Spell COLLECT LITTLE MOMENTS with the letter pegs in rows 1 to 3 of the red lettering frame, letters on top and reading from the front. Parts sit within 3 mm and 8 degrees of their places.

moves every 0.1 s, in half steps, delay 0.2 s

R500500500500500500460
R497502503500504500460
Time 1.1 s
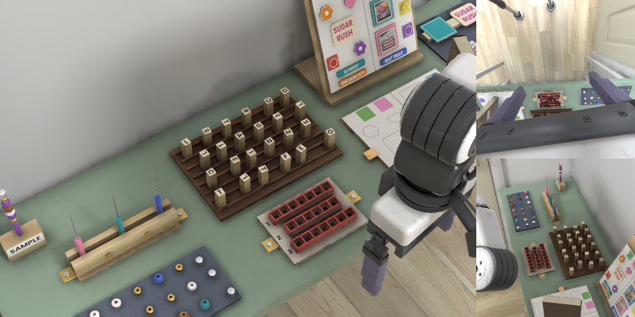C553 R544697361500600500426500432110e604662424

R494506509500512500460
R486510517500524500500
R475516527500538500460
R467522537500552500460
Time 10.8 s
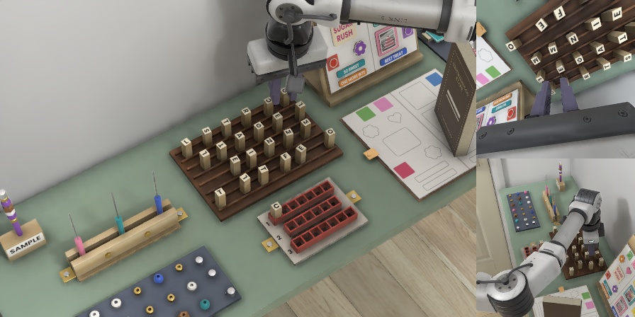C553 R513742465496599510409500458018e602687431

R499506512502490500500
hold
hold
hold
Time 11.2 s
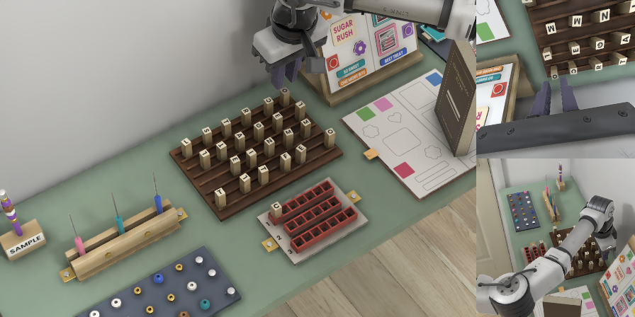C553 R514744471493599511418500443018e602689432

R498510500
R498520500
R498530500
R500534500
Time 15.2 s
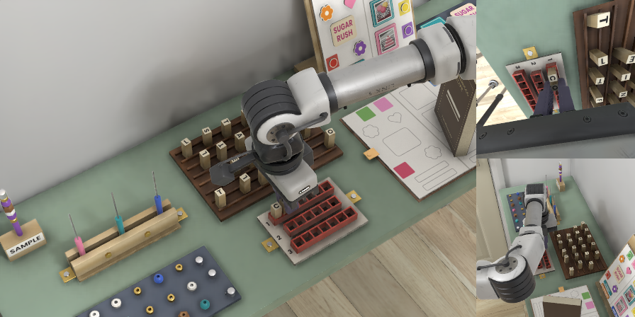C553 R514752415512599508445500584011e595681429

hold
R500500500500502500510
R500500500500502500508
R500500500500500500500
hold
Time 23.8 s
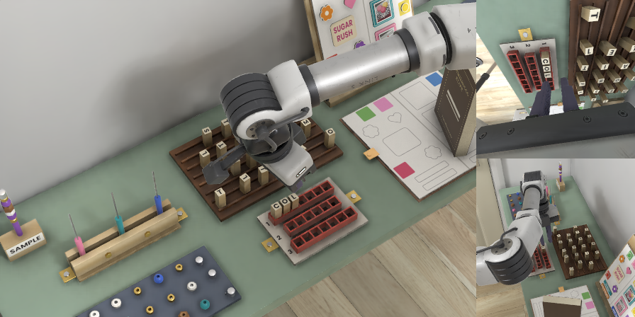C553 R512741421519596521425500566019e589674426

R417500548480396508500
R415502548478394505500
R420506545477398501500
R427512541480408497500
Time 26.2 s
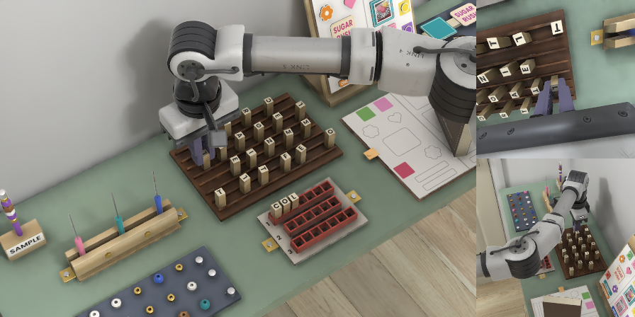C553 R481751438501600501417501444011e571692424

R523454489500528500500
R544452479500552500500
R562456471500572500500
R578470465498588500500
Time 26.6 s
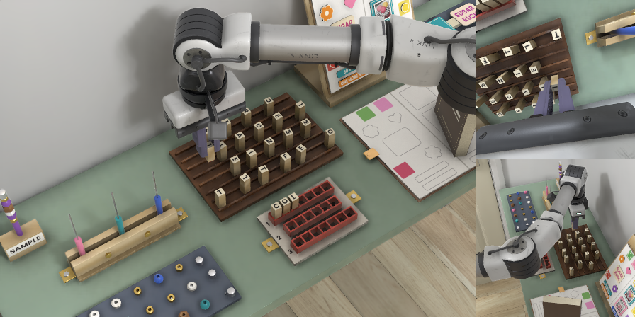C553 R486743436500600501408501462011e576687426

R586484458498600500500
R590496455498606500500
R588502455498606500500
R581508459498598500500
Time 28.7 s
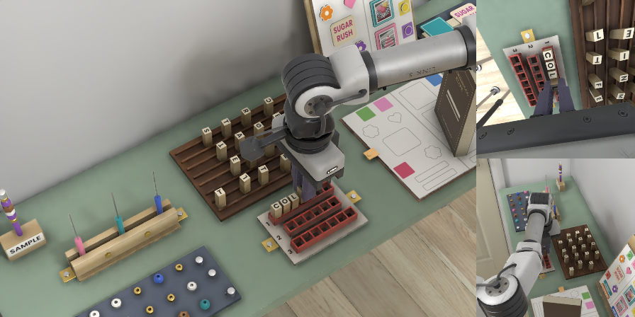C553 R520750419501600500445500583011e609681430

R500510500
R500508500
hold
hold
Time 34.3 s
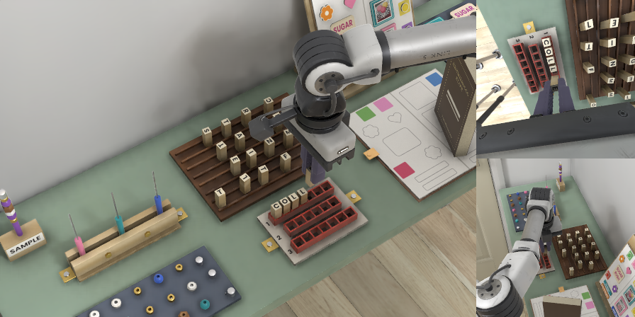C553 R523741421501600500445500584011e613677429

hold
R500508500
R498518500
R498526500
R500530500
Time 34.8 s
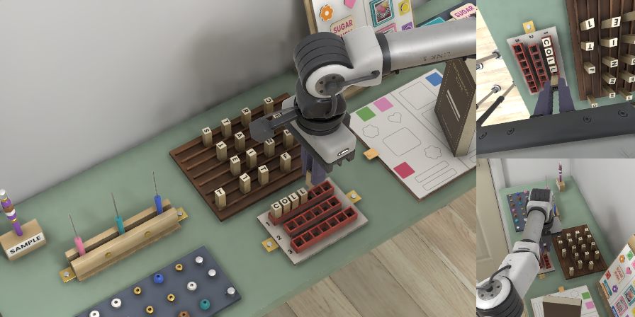C553 R523743421501600500445500584011e613678429

R500528500
R500524500
R500520500
R500518500
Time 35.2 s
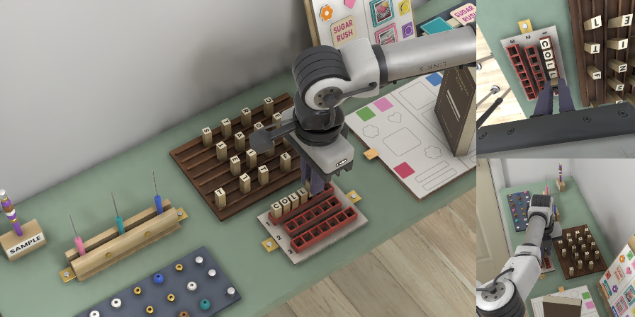C553 R523749421501600500445500584011e613681430

R500514500
R500510500
R500506500
hold
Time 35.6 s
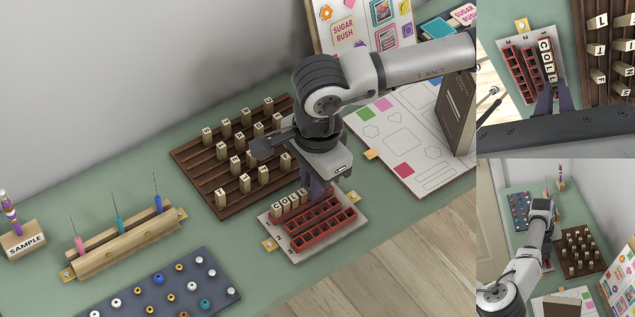C553 R523752421500600500445500584011e613682431

hold
R500500500500500500510
R500500500500500500508
hold
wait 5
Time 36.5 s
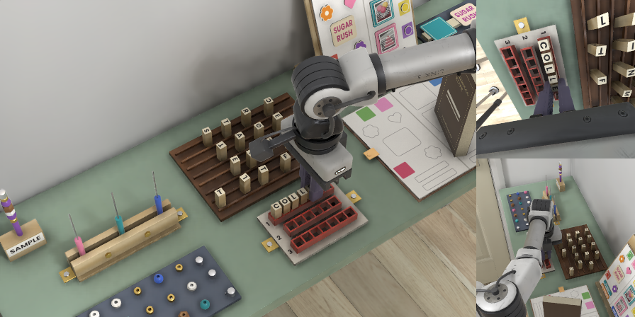C553 R523752421500600500445500584019e613682431

hold
R500492500
R500480500
R500468500
R500460502500498500500
R494460515502486499500
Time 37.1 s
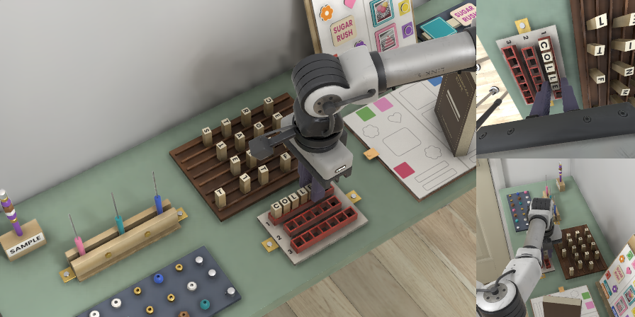C553 R523749421500600500445500584019e613681430

R488466532503470497500
R478480559503444497500
R471492582505422495500
R462500600507404496500
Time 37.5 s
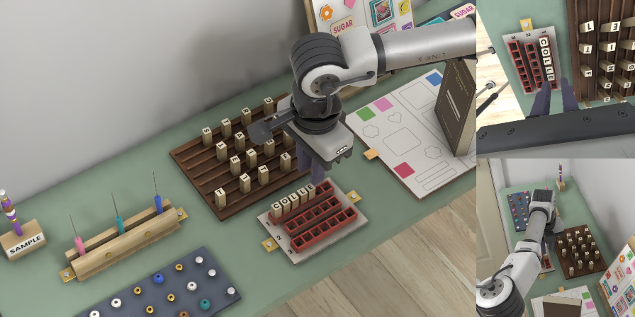C553 R522742426502600501433500574019e610679430

R458500609509394496500
R460502612511392498500
R461504606512396501500
R466508593510410502500
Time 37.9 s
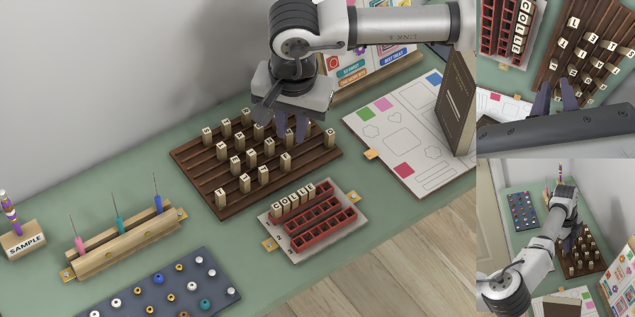C553 R514741447502600507401501515019e602683431

R472510576508428502500
R483510547506456501500
R491508522504478501500
hold
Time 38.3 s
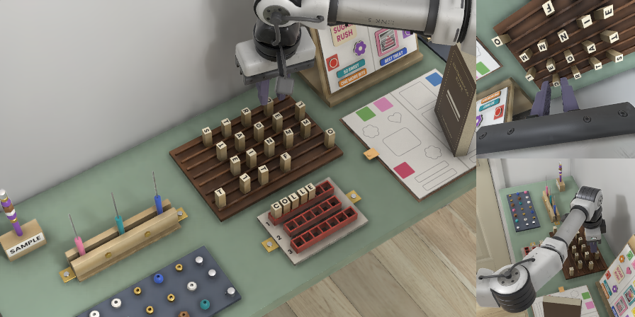C553 R508743464495599512410501457019e597687431

R500502502502498500500
hold
hold
R500510502
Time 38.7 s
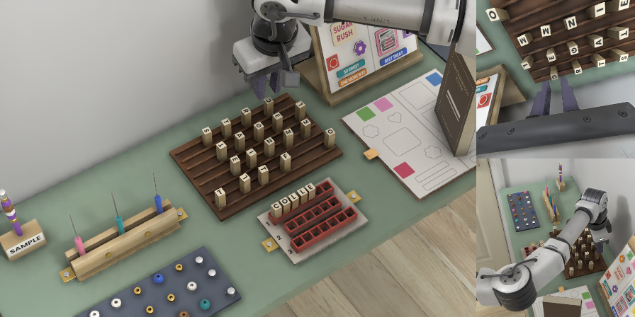C553 R507744466494599513412501452019e596688431

R500520502
R500530500
R500532500
R500528500
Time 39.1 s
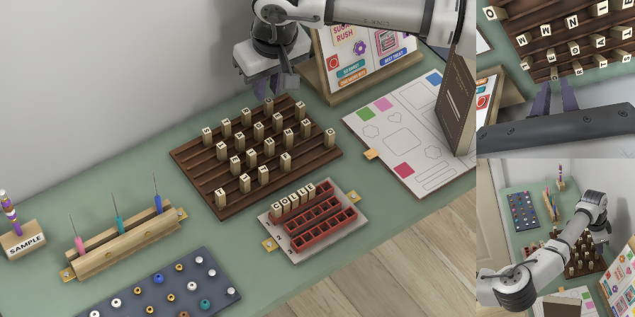C553 R507746466494599513412501452019e596689431

R500522500500500500488
hold
hold
hold
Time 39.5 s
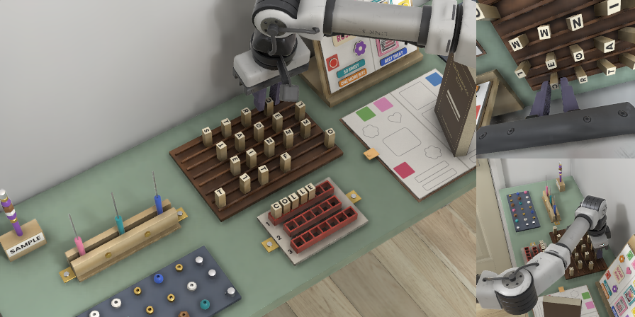C553 R507752466494599513412501452019e597692431

hold
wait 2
R500490500
R500478500
R501464496500504500500
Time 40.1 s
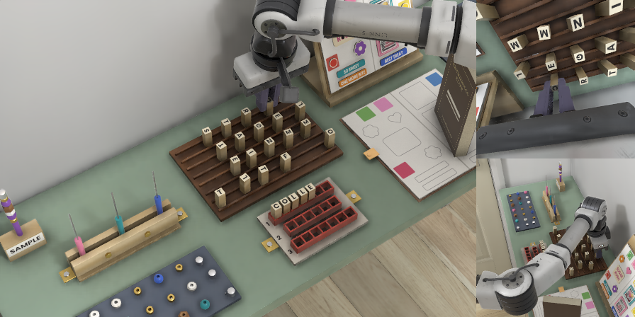C553 R507752466494599513412501452011e597691431

R505456489500510500500
R515454469500532500500
R527456447500556500500
R538470423500578500500
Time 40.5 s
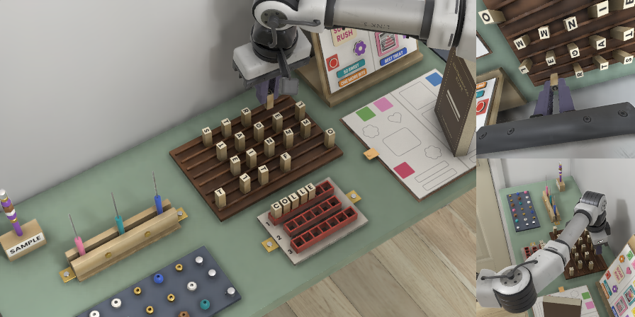C553 R507744465495599513410501457011e598686431

R546484406498594500500
R551496397498606500500
R552502393498608500500
R548510398498602500500
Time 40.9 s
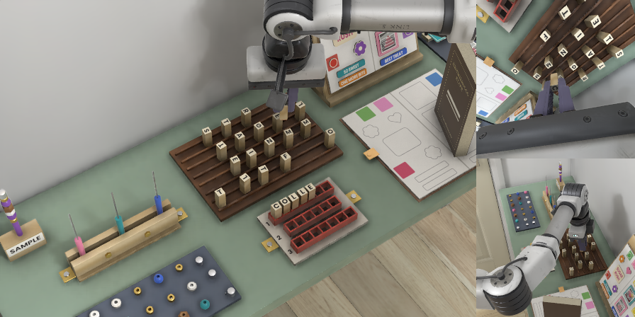C553 R516739448503599515401500514011e605679430

R542512409498592500500
R533514430498570500500
R521510452500546500500
R510506476500524500500
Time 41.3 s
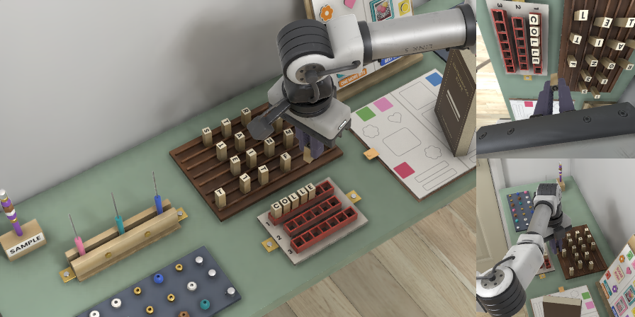C553 R525740428511599510433500574011e609675429

hold
hold
hold
R500508500
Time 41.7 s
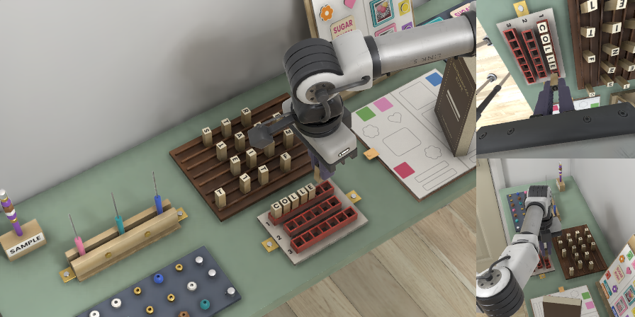C553 R527741424512599508445500584011e610674428

R500518500500502500500
R500526500
R500530500
R500530500
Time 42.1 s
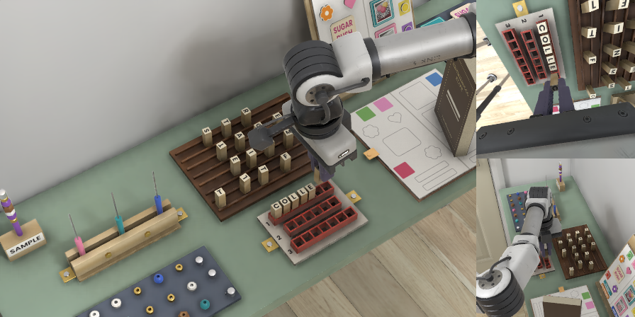C553 R527744424512599508446500584011e609675429

R500524500
R500520500
R500516500
R500514500
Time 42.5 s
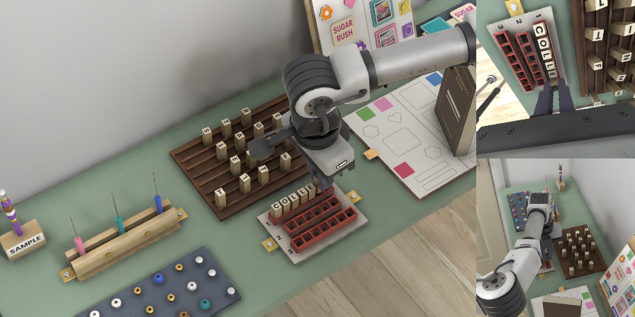C553 R527749424512599508446500584011e609678430

R500510500
R500506500
hold
hold
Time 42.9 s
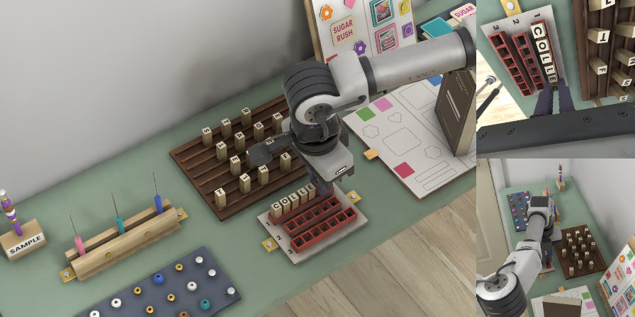C553 R527752424512599508446500584011e609679430

hold
R500500500500500500510
R500500500500500500508
hold
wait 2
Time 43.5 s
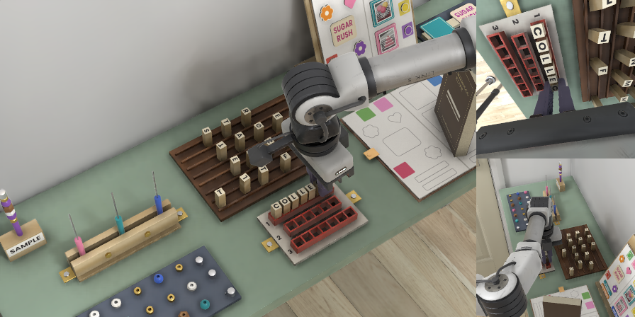C553 R527752424512599508446500584017e609679430

hold
R500496500
R500488500
R500476500500502500500
R498464501500504500500
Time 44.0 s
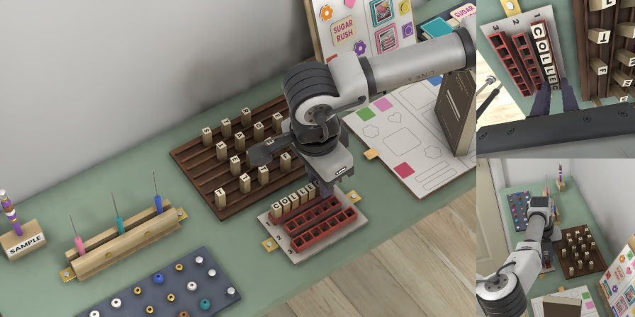C553 R527751424512599508446500584019e609679430

R491460502500520502500
R481464504497542503500
R470474507499566506500
R461488509498588508500
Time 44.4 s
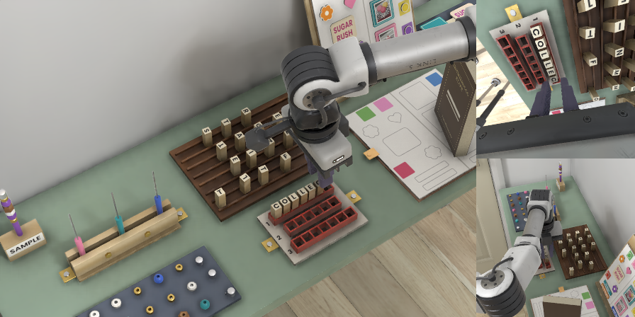C553 R525744424512599505459500591019e608675429

R455496510500602508500
R450500511500612508500
R450500513504614509500e472496498
R452502513506610510500
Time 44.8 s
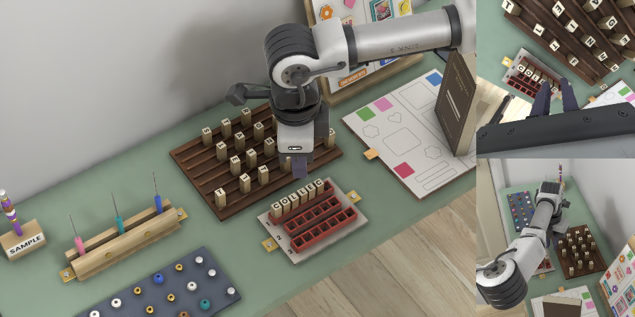C553 R516742426508600498527500596019e602674428

R457504510504596507500
R463508508505580505500
R474510504503558503500
R487510503504532501500
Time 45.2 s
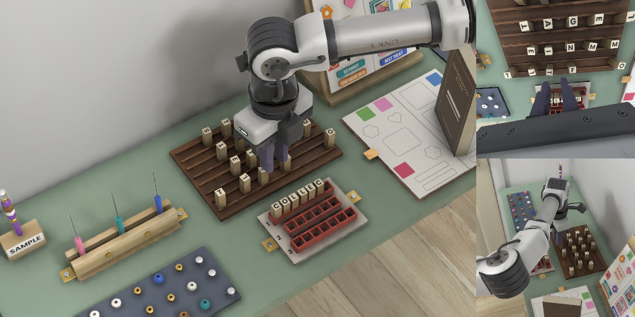C553 R507743428501600499583500556019e596672427

R496506501502512500500
hold
hold
R500510500500500500500
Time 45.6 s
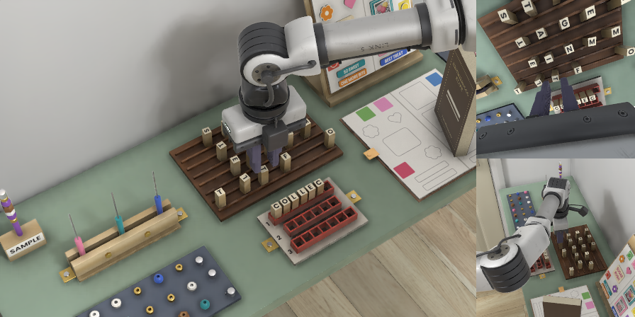C553 R505744429501600500590499543019e595672427

R500520500
R500530500
R500532502
R500526500
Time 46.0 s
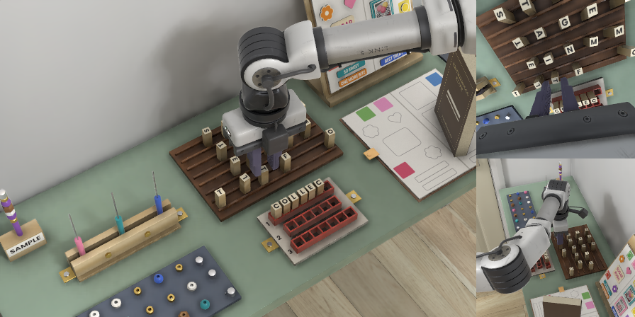C553 R505748429501600500590499543019e594673427

R500518500500500500488
R500510500
hold
hold
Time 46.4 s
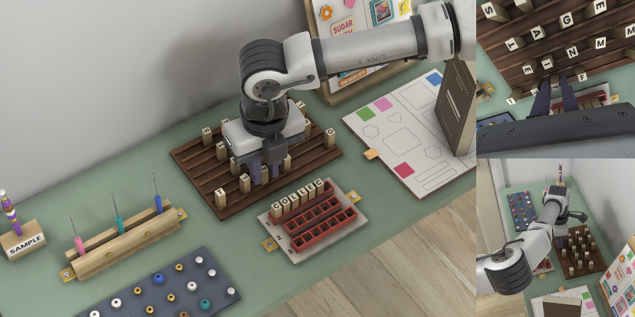C553 R505752429501600500590499543014e594675428

hold
R500490500
R502478500500498500500
R508464500500486500500
R517456498500470500500
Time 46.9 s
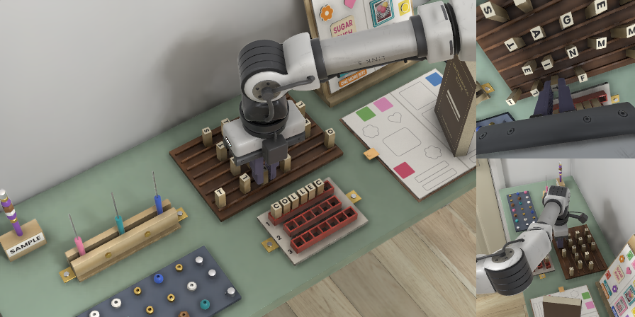C553 R505751429501600500590499543011e594674428

R528452494500446500500
R539456493498424500500
R551470493498404500500
R555486494500392500500
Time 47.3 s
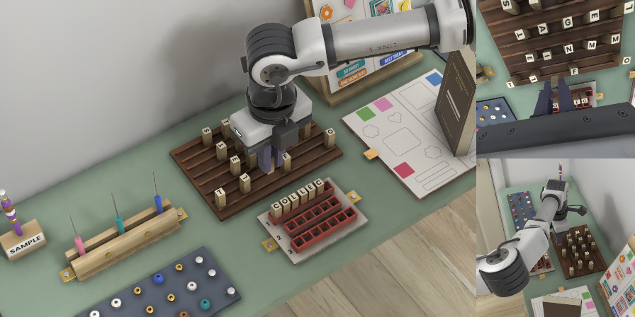C553 R510742428500600501574499567011e601671427

R557496493500386500500
R555502492500388500500
R551508493500396500500
R544512496500408498500
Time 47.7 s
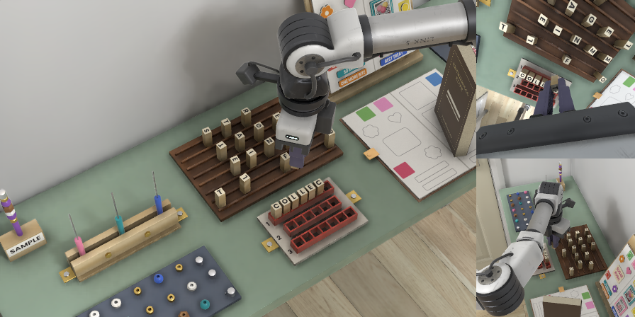C553 R521739427500600500507500600011e613675429

R531512497500432498500
R521510497498456500500
R511506498498478500500
hold
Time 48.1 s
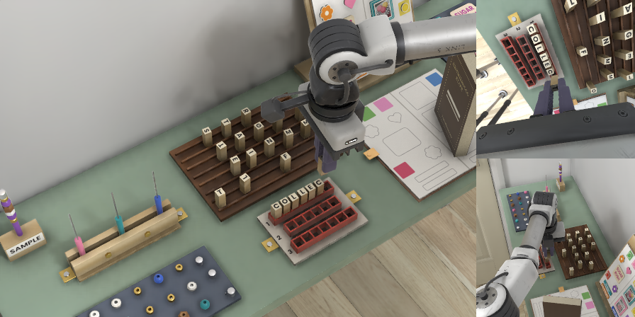C553 R529741426500600500451500587011e620679429

hold
R498508500500498500500
R500518498
R500526498
